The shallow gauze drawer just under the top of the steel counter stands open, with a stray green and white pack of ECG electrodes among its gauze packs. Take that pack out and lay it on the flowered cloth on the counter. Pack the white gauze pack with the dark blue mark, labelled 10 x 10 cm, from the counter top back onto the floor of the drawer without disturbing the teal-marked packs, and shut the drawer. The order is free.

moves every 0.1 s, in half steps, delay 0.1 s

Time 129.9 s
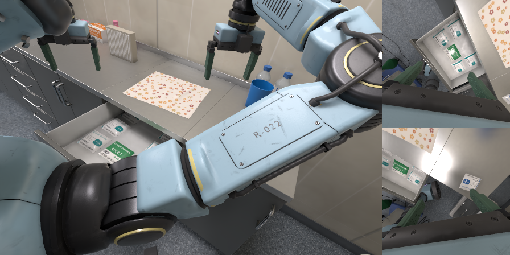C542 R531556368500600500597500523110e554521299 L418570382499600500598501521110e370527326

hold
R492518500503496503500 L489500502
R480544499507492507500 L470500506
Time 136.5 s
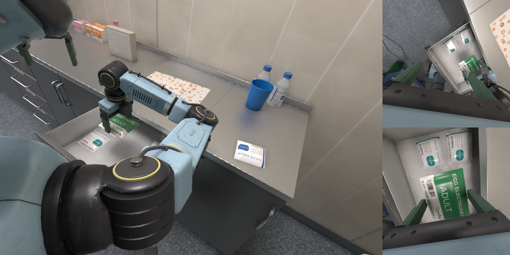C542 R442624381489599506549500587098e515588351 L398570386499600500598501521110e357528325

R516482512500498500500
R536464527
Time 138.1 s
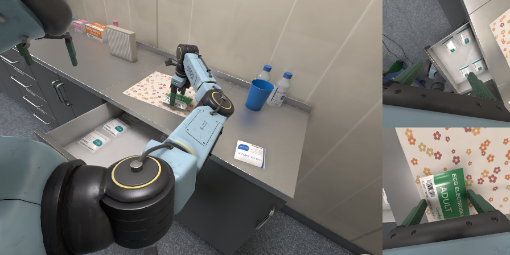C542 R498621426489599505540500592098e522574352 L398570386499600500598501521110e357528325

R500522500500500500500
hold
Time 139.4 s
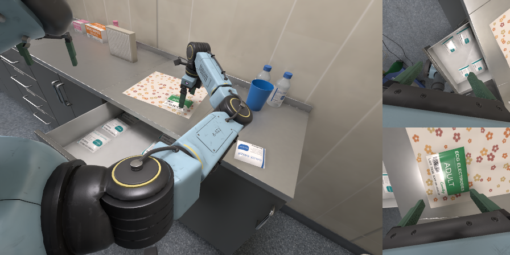C542 R512613413491600504539499592110e541573339 L398570386499600499598501521110e357528325

R578502423497498497500
R578504423496498498500 L500500500
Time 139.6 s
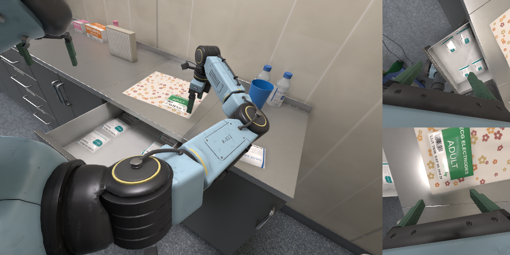C542 R520612404493600504538499592110e549573331 L398570386500600499598501521110e357528325

R577504424496498498500
R577504424497498497500
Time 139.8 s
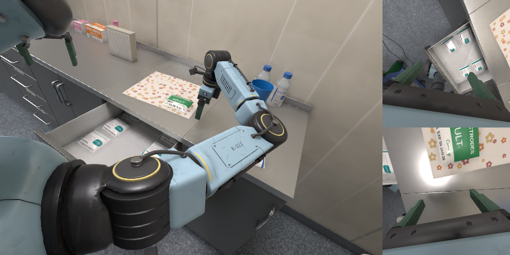C542 R529612396493600503538500593110e556570322 L398570386500600499598501521110e357528325

R577504424497498497500
R577502424497498497500
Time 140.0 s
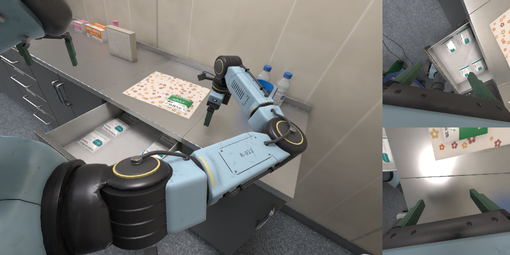C542 R537613388495600502537500593110e561566313 L398570386500600499598501521110e357528325

R577502424497498497500
R577502424497498497500
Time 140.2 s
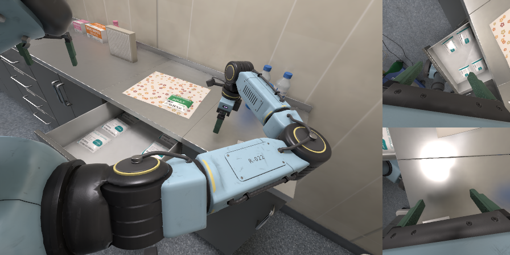C542 R546613379496600502536500593110e565561303 L398570386500600499598501521110e357528325

R577504424e518452419
R578502426499498496500
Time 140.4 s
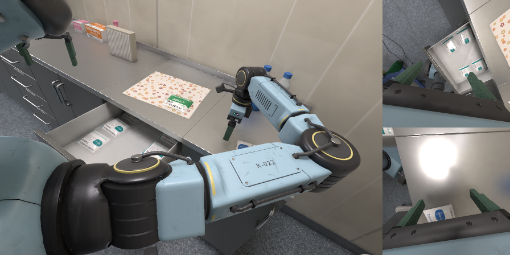C542 R554613371497600501535500594110e567555294 L398570386500600499598501521110e357528325

R575502428
R559502440
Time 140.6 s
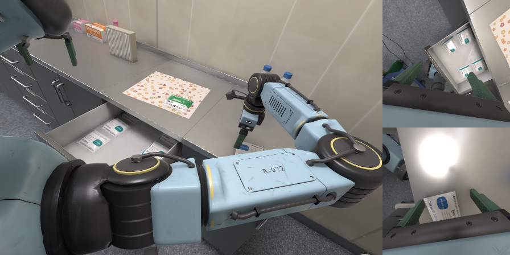C542 R563613363499600501534500594110e567551286 L398570386500600499598501521110e357528325

R543502458499500499500
R524502478
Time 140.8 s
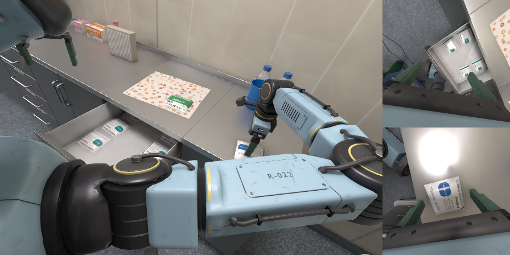C542 R568613357499600501534500594110e567548282 L398570386500600500598501521110e357528325

R509500492
hold
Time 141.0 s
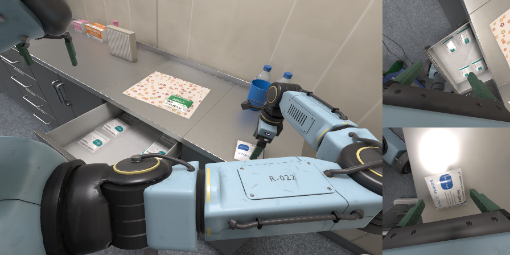C542 R571613355500600500534500594110e567548281 L398570386500600499598501521110e357528325

R500500500
hold
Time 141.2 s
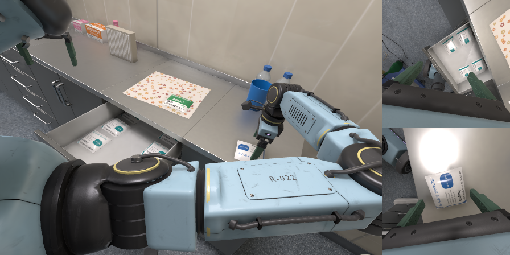C542 R571613355500600500534500594110e567548281 L398570386499600500598501521110e357528325

hold
R498520504500498500500
R498540507500496500500
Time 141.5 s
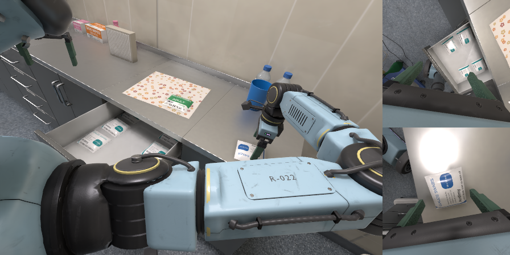C542 R570614355500600500534500594110e567548281 L398570386500600500598501521110e357528325

R498544507
R500536503
